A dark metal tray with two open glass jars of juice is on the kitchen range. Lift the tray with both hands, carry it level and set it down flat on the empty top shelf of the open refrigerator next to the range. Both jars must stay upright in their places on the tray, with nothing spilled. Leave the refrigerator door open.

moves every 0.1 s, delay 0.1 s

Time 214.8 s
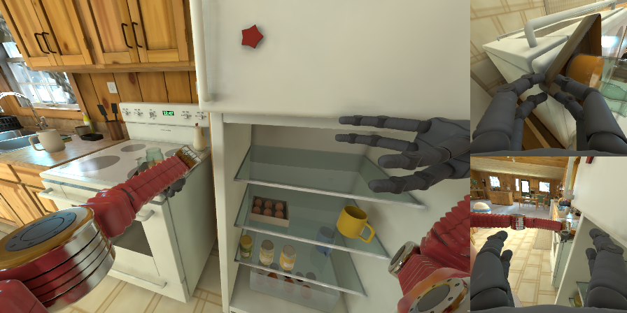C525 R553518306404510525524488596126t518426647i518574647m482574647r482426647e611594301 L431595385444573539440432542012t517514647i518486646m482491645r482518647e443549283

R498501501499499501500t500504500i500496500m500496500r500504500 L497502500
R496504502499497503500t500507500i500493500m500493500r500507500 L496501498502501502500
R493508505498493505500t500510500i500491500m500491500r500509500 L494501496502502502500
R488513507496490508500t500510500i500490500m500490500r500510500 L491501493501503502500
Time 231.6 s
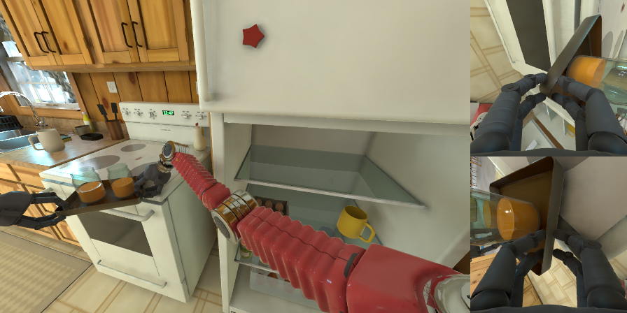C525 R410596379432574499569564535008t518491647i518515646m482514646r482489647e504570321 L353596351531574560535432565010t517516645i518490647m482489646r482513645e379552246

Rt500500499i500501500r500506500 Li498547461m498544464r498462476
Rt500508496i500490496m500491496r500509496 Li498547461m498544464r498462476
Rt500521489i500472485m500472485r500526484 Li498547460m498544463r497462475
Rt500531480i500458471m500459472r500539469 Li498547460m498544463r497462475
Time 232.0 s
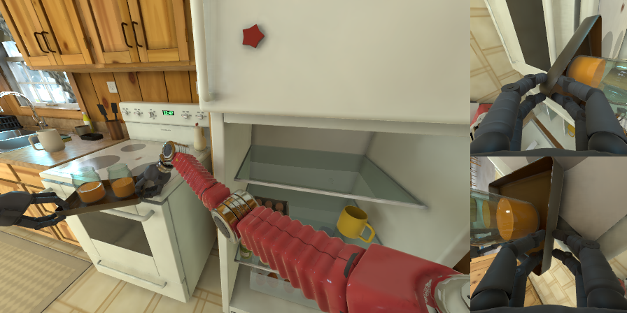C525 R410596379433574499569563535006t518492646i518513646m482512646r482493647e504570321 L353596351531574560535432565010t517516645i518490647m482489646r482513645e379552246

Rt500534477i500454466m500457468r500542465 Li498547460m498544463r497462475
Li498547461m498544464r497462476
Ri500455467m500459469 Li498547461m498544464r497462476
Lt503470483i498547460m498544463r497462475
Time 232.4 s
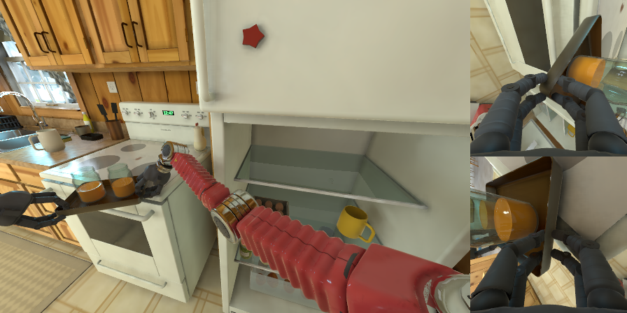C525 R410597380434575500570562535003t519493646i518512646m482510645r482494646e504570321 L353596351531574560535432565010t517516645i518490647m482489646r482513645e379552245

Li498547460m498544463r497462475
R501495498 Li498547460m498544463r497462475
Li498547461m498544464r497462476
Li498547461m498544464r497462476
